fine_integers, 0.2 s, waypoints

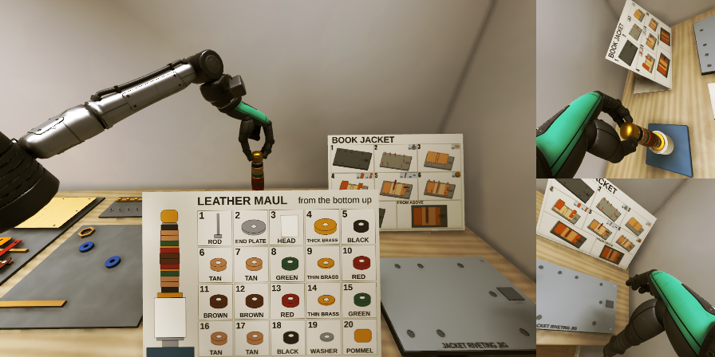R 379 -425 251, 0 0 -100, 97 -26 0, 96, tips 15 -12 123, 21 106 124, 4 106 125, -13 107 122, -28 104 102. L 643 71 260, -1 1 -100, -62 78 1, 22, tips 16 -28 124, 24 -66 125, 6 -66 125, -10 -41 57, -21 -41 52. Base. Camera 158 7 464, 87 6 -49, 7 -100 -1
37853,-42464,25148,-24915,-19082,40,9600,1495,-1204,12306,2111,10564,12424,395,10632,12533,-1254,10667,12163,-2814,10435,10223,64326,7134,25980,10368,-29588,-196,2211,1621,-2841,12380,2353,-6551,12484,589,-6554,12489,-968,-4098,5696,-2145,-4080,5188,0,0,0

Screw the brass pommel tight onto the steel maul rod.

37873,-42527,25121,-24910,-19080,40,9600,1492,-1201,12307,2112,10562,12425,393,10631,12533,-1256,10666,12164,-2816,10434,10224,64313,7021,25849,5137,-30957,-154,733,1522,-4442,11880,2259,-5870,12299,582,-5848,12223,-973,-4151,5646,-2141,-4166,5103,2,8,0
